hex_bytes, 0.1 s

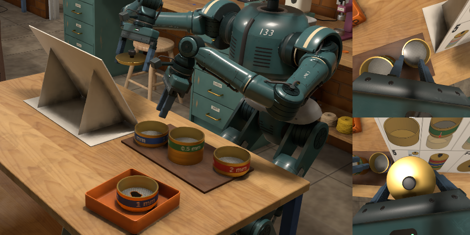R -111 569 1617, -23 91 -33, -83 -1 55, 102. L -8 643 1433, -36 93 -7, -19 0 98, 38. Base. Camera 762, 2 42 91, 100 -5 0

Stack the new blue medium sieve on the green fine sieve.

8008008008008008002AA8048388227D48008734A0800800800
